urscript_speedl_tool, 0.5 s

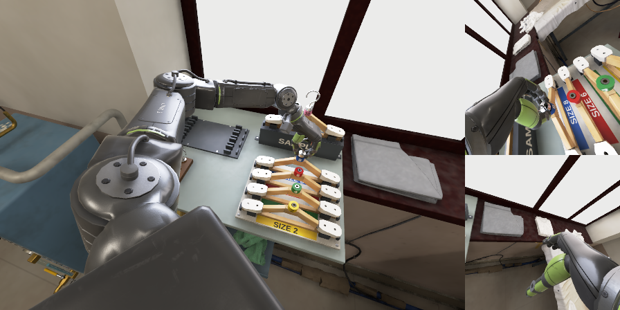R 516 241 154, 0 100 0, 81 0 59, 96, tips 15 -12 123, 21 106 124, 4 106 125, -13 107 122, -28 104 102. L 239 517 477, 0 100 0, -98 0 19, 16, tips 15 -30 124, 24 -61 126, 5 -61 125, -10 -41 56, -22 -42 51. Base. Head 54 48. Camera 641, 0 74 67, 100 0 0

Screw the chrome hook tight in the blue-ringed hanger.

speedl(in_tool([0.000, 0.000, 0.000, 0.00, 0.00, 0.00]), a=5) # right
rq_move(0) # right
set_thumb([0.000, 0.000, 0.000]) # right
set_index([0.000, 0.000, 0.000]) # right
set_middle([0.000, 0.000, 0.000]) # right
set_ring([0.000, 0.000, 0.000]) # right
set_little([0.000, 0.000, 0.000]) # right
speedl(in_tool([0.001, -0.003, 0.001, 0.00, 0.00, 1.75]), a=5) # left
rq_move(254) # left
set_thumb([0.000, 0.002, 0.001]) # left
set_index([0.001, -0.002, 0.002]) # left
set_middle([0.000, -0.002, 0.001]) # left
set_ring([0.000, -0.002, -0.001]) # left
set_little([0.000, 0.000, 0.000]) # left
set_base([0.000, 0.000, 0.000])
set_head([0.00, 0.00])
